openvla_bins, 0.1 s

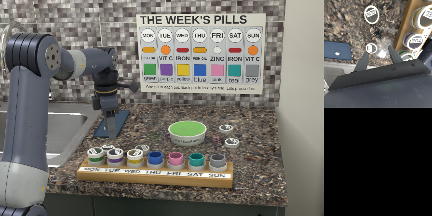R -156 67 1394, 5 92 38, 27 36 -89, 59. Base. Camera 1535, -4 -92 -39

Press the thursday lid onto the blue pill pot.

124 131 136 128 128 128 136 128 128 128
